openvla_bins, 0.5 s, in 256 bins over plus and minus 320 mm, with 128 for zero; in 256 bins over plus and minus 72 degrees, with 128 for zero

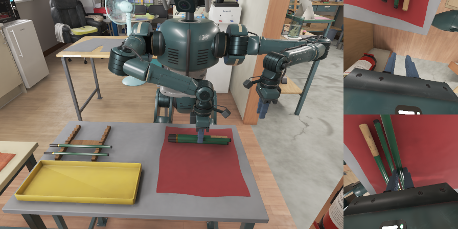R 113 94 853, 0 84 55, -6 55 -84, 15. L 355 -6 855, 0 83 55, 7 -55 83, 26. Base. Camera 595, 0 -84 -55

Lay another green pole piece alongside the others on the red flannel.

128 138 134 128 128 128 23 128 128 128 128 128 128 59 128 128 128
